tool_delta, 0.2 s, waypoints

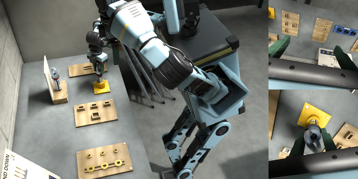R -226 978 1270, -1 100 0, 79 1 -61, 40. L -93 595 880, 0 100 1, 22 1 -98, 110. Base. Camera 1109, -2 66 75, 100 3 0

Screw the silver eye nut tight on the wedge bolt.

R500500500500500500460 L500500500 B500500500
